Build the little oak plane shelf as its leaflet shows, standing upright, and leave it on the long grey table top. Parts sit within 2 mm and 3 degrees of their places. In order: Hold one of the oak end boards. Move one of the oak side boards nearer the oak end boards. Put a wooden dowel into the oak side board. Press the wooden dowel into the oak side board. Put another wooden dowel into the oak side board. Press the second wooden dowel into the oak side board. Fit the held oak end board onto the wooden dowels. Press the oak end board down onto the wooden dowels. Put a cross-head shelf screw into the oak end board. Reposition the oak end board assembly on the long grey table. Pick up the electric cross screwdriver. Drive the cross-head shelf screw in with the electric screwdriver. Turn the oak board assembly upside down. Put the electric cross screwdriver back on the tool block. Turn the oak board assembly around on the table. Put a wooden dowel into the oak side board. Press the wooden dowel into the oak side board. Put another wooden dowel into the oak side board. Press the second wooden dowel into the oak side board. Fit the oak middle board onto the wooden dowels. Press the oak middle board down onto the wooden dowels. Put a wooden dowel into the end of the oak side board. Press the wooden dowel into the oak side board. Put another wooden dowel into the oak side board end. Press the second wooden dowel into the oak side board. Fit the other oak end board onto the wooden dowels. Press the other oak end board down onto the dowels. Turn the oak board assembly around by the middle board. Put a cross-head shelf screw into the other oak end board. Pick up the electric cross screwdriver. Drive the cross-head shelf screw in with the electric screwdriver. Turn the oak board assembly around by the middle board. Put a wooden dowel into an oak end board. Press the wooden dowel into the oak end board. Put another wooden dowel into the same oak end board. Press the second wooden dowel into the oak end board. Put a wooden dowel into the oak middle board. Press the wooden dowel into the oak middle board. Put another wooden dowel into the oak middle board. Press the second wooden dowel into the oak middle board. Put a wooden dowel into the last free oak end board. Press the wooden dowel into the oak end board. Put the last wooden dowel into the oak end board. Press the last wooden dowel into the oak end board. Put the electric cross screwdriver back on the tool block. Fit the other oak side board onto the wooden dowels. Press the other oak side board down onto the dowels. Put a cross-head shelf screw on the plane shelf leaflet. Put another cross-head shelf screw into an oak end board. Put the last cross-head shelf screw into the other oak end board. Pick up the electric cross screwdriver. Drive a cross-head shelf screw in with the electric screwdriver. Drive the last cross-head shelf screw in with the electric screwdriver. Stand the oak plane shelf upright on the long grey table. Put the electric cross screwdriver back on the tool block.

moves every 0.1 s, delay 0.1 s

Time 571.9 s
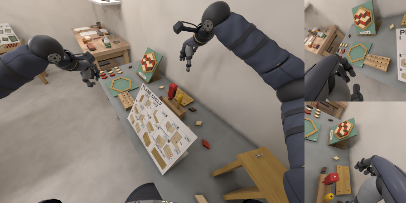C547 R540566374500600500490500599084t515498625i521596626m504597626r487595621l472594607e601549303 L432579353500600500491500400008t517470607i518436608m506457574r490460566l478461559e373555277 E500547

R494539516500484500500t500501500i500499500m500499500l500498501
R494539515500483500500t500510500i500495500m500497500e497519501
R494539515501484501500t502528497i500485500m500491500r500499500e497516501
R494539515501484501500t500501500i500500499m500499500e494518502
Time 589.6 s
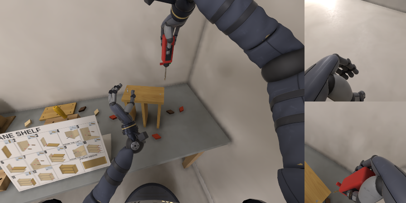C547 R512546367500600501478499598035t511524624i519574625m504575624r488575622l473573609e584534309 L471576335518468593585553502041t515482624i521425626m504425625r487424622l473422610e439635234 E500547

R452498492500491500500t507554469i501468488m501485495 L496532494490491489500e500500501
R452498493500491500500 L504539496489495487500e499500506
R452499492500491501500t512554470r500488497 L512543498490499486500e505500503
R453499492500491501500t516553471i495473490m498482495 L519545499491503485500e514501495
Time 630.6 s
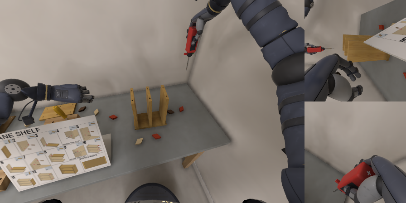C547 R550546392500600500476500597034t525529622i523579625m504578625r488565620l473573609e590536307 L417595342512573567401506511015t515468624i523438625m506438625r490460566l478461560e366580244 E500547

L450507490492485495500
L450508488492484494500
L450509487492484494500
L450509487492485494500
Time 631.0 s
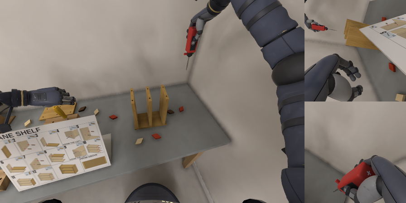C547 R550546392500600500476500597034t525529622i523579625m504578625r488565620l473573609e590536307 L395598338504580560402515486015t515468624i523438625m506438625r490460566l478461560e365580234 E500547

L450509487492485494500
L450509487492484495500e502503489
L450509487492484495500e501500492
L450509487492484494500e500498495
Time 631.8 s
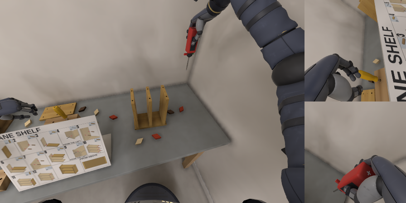C547 R550546392500600500476500597034t525529622i523579625m504578625r488565620l473573609e591536307 L350607326497592539424524439015t515468624i523438625m506438625r490460566l478461560e367582227 E500547

L450508488492484495500e494484508
L450509487492484494500
L453511484493484495500
L459513480493484496500
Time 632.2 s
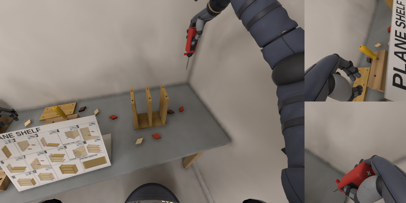C547 R550546392500600500476500597034t525529622i523579625m504578625r488565620l473573609e591536307 L328611320499596527443522421015t515468624i523438625m506438625r490460566l478461560e364576231 E500547

L466517473493484496500
L473520466494483497500
L482524461494483498500
L489525457495483498500e509517466
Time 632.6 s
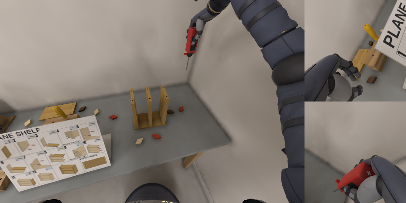C547 R550546392500600500476500597034t525529622i523579625m504578625r488565620l473573609e591536307 L314619306499598518466516407015t515468624i523438625m506438625r490460566l478461560e364575230 E500547

L492525455495484498500e511515464
L494526454495484499500
L495526455495484499500
L494526455496484498500
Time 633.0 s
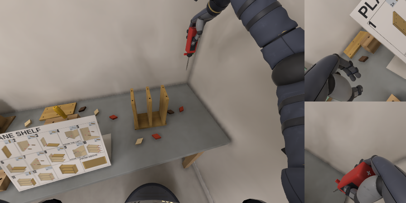C547 R550546392500600500476500597034t525529622i523579625m504578625r488565620l473573609e590536307 L310631287498599510491510401015t515468624i523438625m506438625r490460566l478461560e369583215 E500547

L494526455496484498500
L495527455495484498500e514507474
L495525458495485499500e512504478
L495521464496488499500e511504483
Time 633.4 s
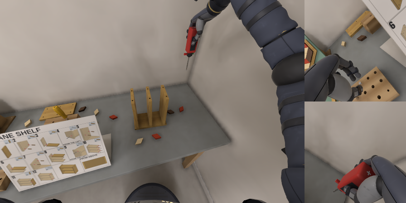C547 R550546392500600500476500597034t525529622i523579625m504578625r488565620l473573609e590536307 L308642267500600503516503401015t515468624i523438625m506438625r490460566l478461560e376588203 E500547

L497514475497492499500
L499506489499496500500
hold
hold
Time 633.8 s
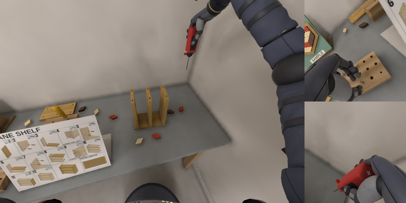C547 R550546392500600500476500597034t525529622i523579625m504578625r488565620l473573609e590536307 L307647258500600500526500403015t515468624i523438625m506438625r490460566l478461560e379589197 E500547

hold
L499507501
L498515502
L498516502
L499513501
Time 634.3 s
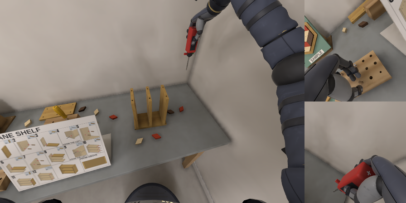C547 R549546392500600500476500597034t525529622i523579625m504578625r488565620l473573609e590536307 L306650258500600500526500403015t515468624i523438625m506438625r490460566l478461560e379591199 E500547

L500508500
hold
hold
Li501500500
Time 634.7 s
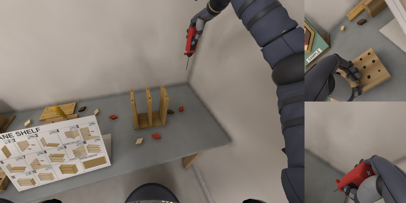C547 R550546392500600500476500597034t525529622i523579625m504578625r488565620l473573609e590536307 L306654259500600500526500403015t515468624i523438625m506438625r490460566l478461560e379592201 E500547

hold
hold
Lt500496500i500505500m500505500
hold
Lt500496500i500505500m500505500
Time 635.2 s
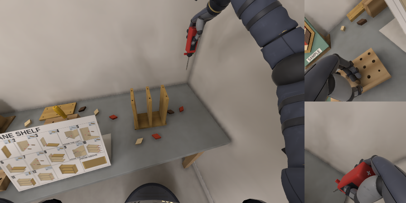C547 R550546392500600500476500597034t525529622i523579625m504578625r488565620l473573609e590536307 L306653259500600500526500403011t515467624i524440626m506440625r490460566l478461560e379592201 E500547

Lt500496500i500506500m500505500
Li500506500m500505500
Lt500496500i500506500m500505500
Lt500496500m500504500
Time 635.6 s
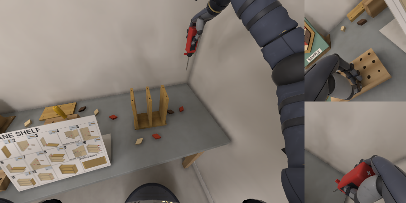C547 R550546392500600500476500597034t525529622i523579625m504578625r488565620l473573609e590536307 L306653259500600500526500403001t515462624i524446626m506446626r490460566l478461560e379592201 E500547

Lt500499499i499502499m500501499r500500499l501500499
hold
Lr500500498l500500498
Lt500498500i499503499m500501500
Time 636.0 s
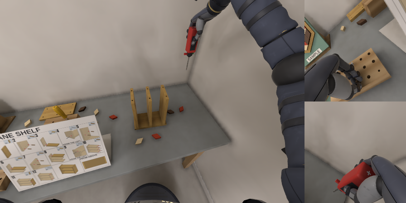C547 R550546392500600500476500597034t525529622i523579625m504578625r488565620l473573609e590536307 L306653259500600500526500403000t515462624i524448626m506448625r490460565l479461559e379592201 E500547

hold
Lr500499499
hold
hold
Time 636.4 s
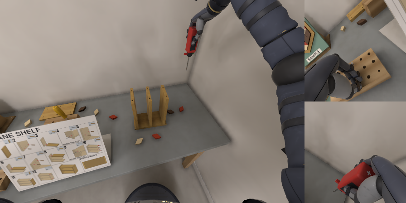C547 R550546392500600500476500597034t525529622i523579625m504578625r488565620l473573609e590536307 L306653259500600500526500403000t515462624i524448626m506448625r490460564l478461558e379592201 E500547

L499501499e504509506
Le506517511
Le507518512
L500500500e505514510
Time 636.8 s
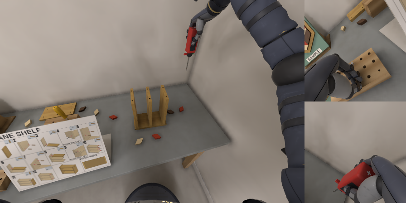C547 R549546392500600500476500597034t525529622i523579625m504578625r488565620l473573609e590536307 L306654259500600500526500403000t515462624i524448626m506448625r490459563l478461558e380596203 E500547

L500496500e502507505
L500492499
L500489499
L500488500
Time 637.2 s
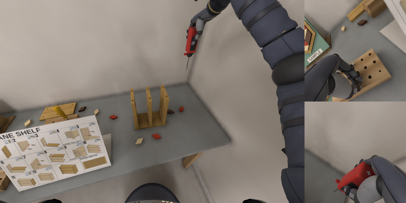C547 R550546392500600500476500597034t525529622i523579625m504578625r488565620l473573609e591536307 L306652258500600500526500403000t515462624i524448626m506448625r490459563l478461558e382599205 E500547

L500485504500501500500
L502482511500504500500
L505478525500508500500
L507475537500512500500
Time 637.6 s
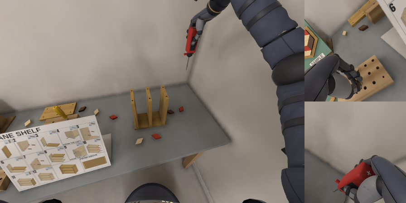C547 R550546392500600500476500597034t525529622i523579625m504578625r488565620l473573609e590536307 L307645262500600500522500402000t514462624i524448626m506448625r490459563l478461558e381597205 E500547

L508473544500514499500
L509473545500514499500
L509472545500514500500
L509472545500515500500
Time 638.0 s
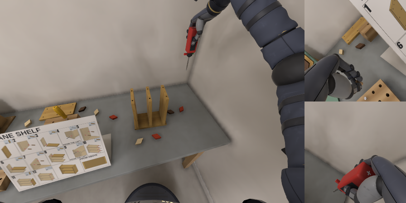C547 R550546392500600500476500597034t525529622i523579625m504578625r488565620l473573609e591536307 L311633281500600500501500400000t514462624i524448626m506448625r490459563l478461558e374592213 E500547

L509472545501515500500
L509473544501514500500
L508475542500514500500e486470532
L508476540500513500500e488467532
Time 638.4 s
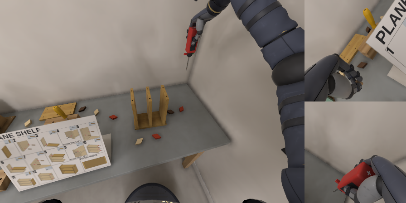C547 R550546392500600500476500597034t525529622i523579625m504578625r488565620l473573609e591536307 L315621301500600500479500402000t514462624i524448626m506448625r490459563l478461558e367582227 E500547

L506480531501510500500
L505484523501507499500
L505488519501506499500
L504488518501506500500
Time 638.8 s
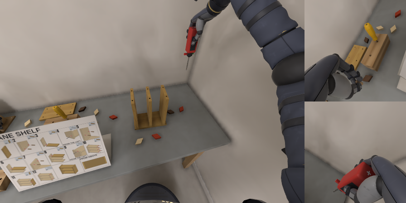C547 R550546392500600500476500597034t525529622i523579625m504578625r488565620l473573609e590536307 L317613314501600499465499406000t514462624i524448626m506448625r490459563l478461558e363571240 E500547

L508486522501506500500
L518479530501507500500
L528475534500508501500
L537475530500505501500
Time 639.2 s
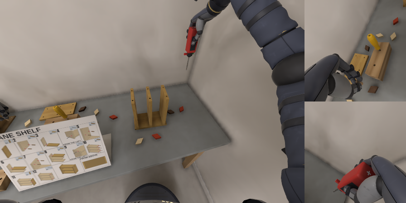C547 R550546392500600500476500597034t525529622i523579625m504578625r488565620l473573609e591536307 L323605326501600500455500411000t514462624i524448626m506448625r490459563l478461558e364569251 E500547

L543478523
L547480516e497500485
L548482513501499499500e496496485
L549483512501498499500
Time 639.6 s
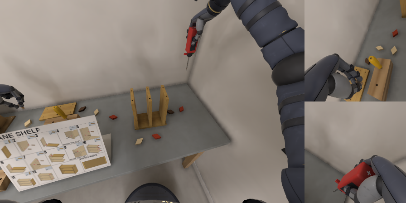C547 R550546392500600500476500597034t525529622i523579625m504578625r488565620l473573609e590536307 L342596335499600500453499412000t514462624i524448626m506448625r490459563l478461558e364569250 E500547

L550483513501498499500
L550482514500498499500
L550482514500498499500
L549483513501498499500
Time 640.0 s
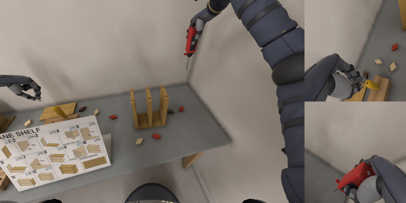C547 R550546392500600500476500597034t525529622i523579625m504578625r488565620l473573609e590536307 L364589341500600500456499410000t514462624i524448626m506448625r490459563l478461558e364568248 E500547

L549483513501498500500
L549483513500498500500
L549482513500498499500
L549483513500498499500
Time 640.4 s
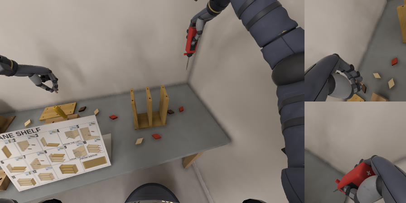C547 R550546392500600500476500597034t525529622i523579625m504578625r488565620l473573609e591536307 L386581348500600500459500409000t514462624i524448626m506448625r490459563l478461558e366571257 E500547

L549483513500498500500
L549483513500498500500
L549482513500498499500
L549482513501498500500
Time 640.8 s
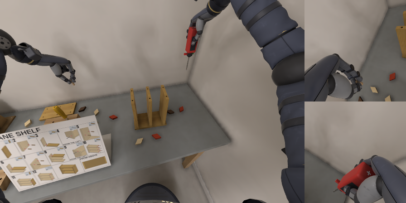C547 R550546392500600500476500597034t525529622i523579625m504578625r488565620l473573609e590536307 L408574353500600500462500408000t514462624i524448626m506448625r490459563l478461558e373573271 E500547

L550484513501498500500
L551486512500498500500
L551489511500498500500
L551494511500498500500
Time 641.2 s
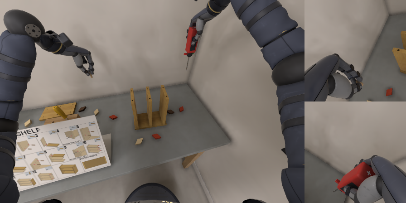C547 R550546392500600500476500597034t525529622i523579625m504578625r488565620l473573609e590536307 L430567359500600500465500406000t514462625i524449626m506448625r490459563l478461558e384572288 E500547

L552500509500498500500e526494525
L552505507e525495521
L552508506501498499500
L552511506501498499500
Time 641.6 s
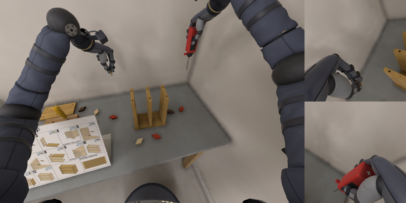C547 R549546392500600500476500597034t525529622i523579625m504578625r488565620l473573609e590536307 L453568364500600500467500406000t514462625i524449626m506448625r490459563l478461558e396570299 E500547

L552513506500498500500
L551513506
L551512505501499500500
L551512505501498500500
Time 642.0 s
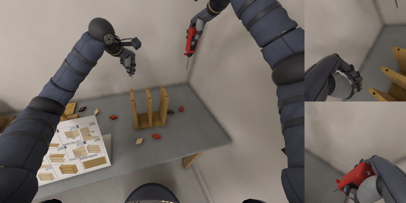C547 R550546392500600500476500597034t525529622i523579625m504578625r488565620l473573609e590536307 L476574366500600500470500405000t514462625i524449626m506448625r490459563l478461558e411571307 E500547

L552512505
L552512505500498499500e537494511
L552512505e532488509
L551513505501498500500e536490507
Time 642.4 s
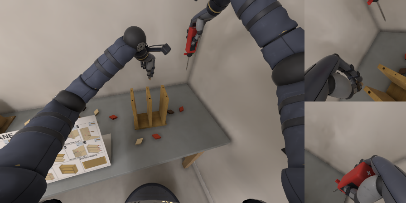C547 R550546392500600500476500597034t525529622i523579625m504578625r488565620l473573609e590536307 L499579369500600499473499404000t514462625i524449626m506448625r490459563l478461558e428570313 E500547

L543517504
L526524502
L510526501
L501515500
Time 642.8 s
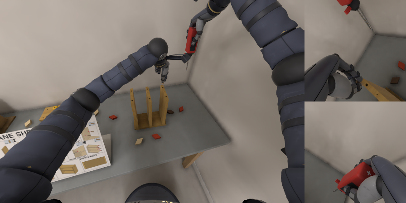C547 R549547392500600500476500597034t525529622i523579625m504578625r488565620l473573609e590536307 L515589371499600500474500403000t514462625i524449626m506448625r490459563l478461558e440569315 E500547

hold
hold
L500500499
hold
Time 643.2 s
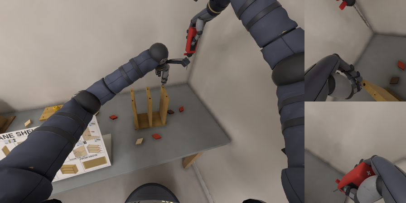C547 R550546392500600500476500597034t525529622i523579625m504578625r488565620l473573609e591536307 L515591371500600500474500403000t514462625i524449626m506448625r490459563l478461558e441572314 E500547

hold
L499502500
L499504499
L499504499
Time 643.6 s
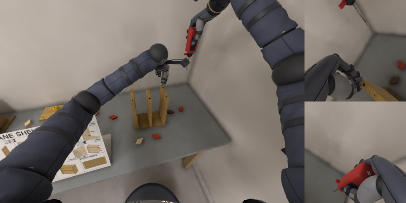C547 R550546392500600500476500597034t525529622i523579625m504578625r488565620l473573609e591536307 L515592371500600500474500403000t514462625i524449626m506448625r490459563l478461558e441572314 E500547

L500501499
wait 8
L500499500
L500500500
L499502500
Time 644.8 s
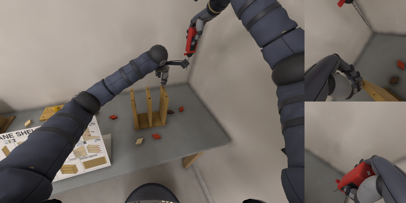C547 R550546392500600500476500597034t525529622i523579625m504578625r488565620l473573609e590536307 L515592371500600500474500403000t514462625i524449626m506448625r490459563l478461558e441573314 E500547

L499503499
L500503499
hold
L499501499
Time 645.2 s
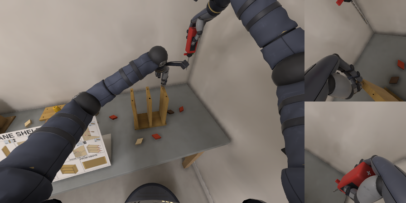C547 R550546392500600500476500597034t525529622i523579625m504578625r488565620l473573609e590536307 L515594371500600500474500403000t514462625i524449626m506448625r490459563l478461558e441573313 E500547

L499501499
L499502499
hold
hold
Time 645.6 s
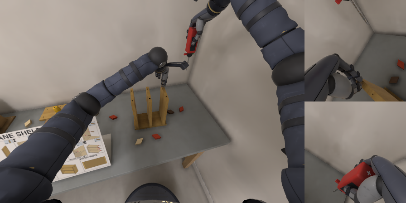C547 R550546392500600500476500597034t525529622i523579625m504578625r488565620l473573609e590536307 L515594371500600500474500403000t514462625i524449626m506448625r490459563l478461558e440574313 E500547

Lt501498499
Lt501500500i500499500m500498500
Lt500504500i500494500m500494500r500500502l501500501
Lt500506500i500490500m500491500l501500502
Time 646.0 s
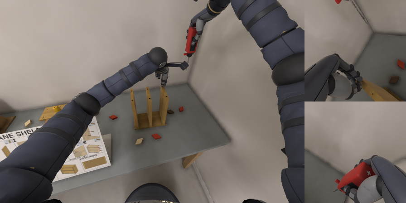C547 R550546392500600500476500597034t525529622i523579625m504578625r488565620l473573609e590536307 L515594371500600500474500403000t515462624i524448626m506447625r490459563l478461558e440574313 E500547

Li501491500m500492500
Li500494500r500501501l500500501
Li500498500
hold
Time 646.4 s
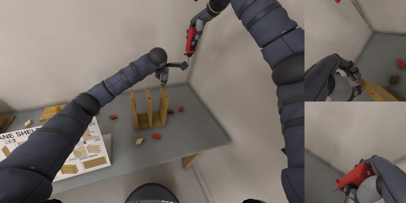C547 R550546392500600500476500597034t525529622i523579625m504578625r488565620l473573609e590536307 L515595371500600500474500403015t515468624i524438626m506438625r490460566l479461560e440574313 E500547

Lt500501500
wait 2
L501492501498500500500
L501485504496500501500
L502488507494500502500
L503497509493500502500
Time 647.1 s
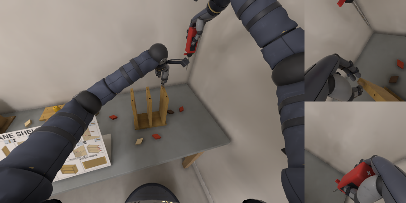C547 R550546392500600500476500597034t525529622i523579625m504578625r488565620l473573609e591536307 L515591372499600497474497404016t515469624i524438626m506438625r490460566l479461560e442571314 E500547

L503503508495500501500
L501507505497500500500
L499509502
L499511500
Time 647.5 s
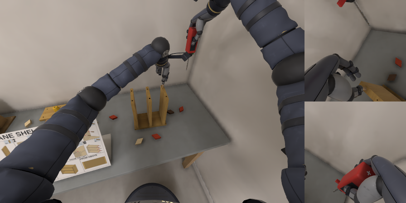C547 R549547392500600500476500597034t525529622i523579625m504578625r488565620l473573609e590536307 L516592375498599489474489404016t515469624i524438626m506438625r490460566l479461560e447568315 E500547

L499514500
L499517501
L499520502
L499523503t501501501
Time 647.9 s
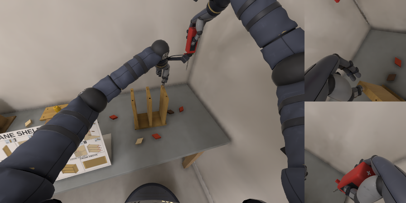C547 R550546392500600500476500597034t525529622i523579625m504578625r488565620l473573609e591536308 L516594376498599489474489404015t514468624i524438626m506438625r490460566l479461560e447570315 E500547

L499526503
L498527502
L498526503
Lt503501502
